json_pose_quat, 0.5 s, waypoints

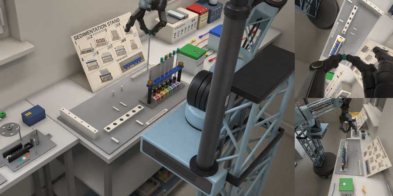R 510 -205 1185, 2 3 -100, 91 42 3, 6, tips 0 -15 176, 30 95 176, 0 15 178, -30 95 176. Camera -419 969 1952, 49 -63 -60, -76 -65 6
{"arm": {"position": [0.510, -0.205, 1.185], "rotation": [0.001, -0.540, -0.841, -0.018], "gripper": 0.006, "thumb": [0.000, -0.015, 0.176], "index": [0.030, 0.095, 0.176], "middle": [0.000, 0.015, 0.178], "ring": [-0.030, 0.095, 0.176]}}

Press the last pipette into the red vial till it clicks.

{"arm": {"position": [0.486, -0.249, 1.155], "rotation": [0.001, -0.573, -0.819, -0.019], "gripper": 0.000, "thumb": [0.000, -0.003, 0.171], "index": [0.030, 0.094, 0.176], "middle": [0.000, -0.004, 0.170]}}
